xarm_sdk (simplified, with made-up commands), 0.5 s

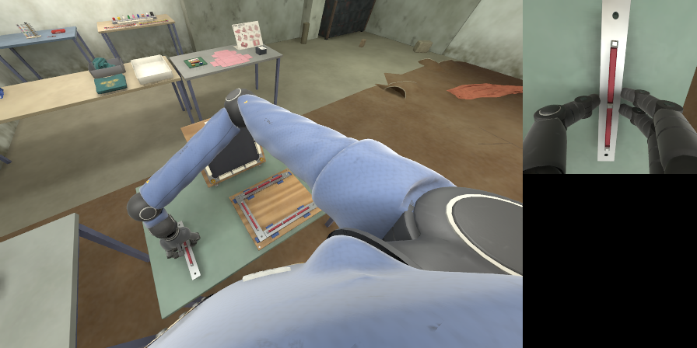R 456 199 41, 0 3 -100, -14 99 3, 30, tips 0 -27 176, 15 26 178, -15 26 178. Base. Camera 127 -30 872, 56 -24 -80, -39 -92 0
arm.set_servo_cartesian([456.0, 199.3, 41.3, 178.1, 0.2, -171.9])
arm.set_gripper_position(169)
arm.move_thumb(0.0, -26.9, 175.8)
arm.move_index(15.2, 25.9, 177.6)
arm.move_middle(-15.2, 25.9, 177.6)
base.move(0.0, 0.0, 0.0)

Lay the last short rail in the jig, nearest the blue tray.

arm.set_servo_cartesian([470.1, 85.2, 90.0, 178.2, 0.1, -171.9])
arm.set_gripper_position(86)
arm.move_thumb(0.0, -8.9, 169.3)
arm.move_index(15.2, 12.4, 173.6)
arm.move_middle(-15.2, 11.7, 173.0)
